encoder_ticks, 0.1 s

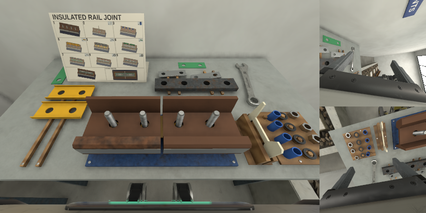R joints -8 109 28 103 -66 104 -158, 347 -413 303, 0 0 -100, 0 100 0, 110. L joints 125 44 -115 99 -10 12 6, 549 34 418, 51 -85 -16, -31 -36 88, 110. Torso joints 379. Base. Head 0 53. Camera 114 0 444, 61 0 -80, 0 -100 0
1954,3290,2371,3218,1292,3228,249,110,3474,2546,740,3171,1938,2188,2121,110,379,0,0,2048,2048,2648

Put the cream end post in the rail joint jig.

1954,3290,2371,3218,1292,3228,249,110,3501,2598,706,3157,1803,2361,1959,110,379,0,0,2048,2048,2648
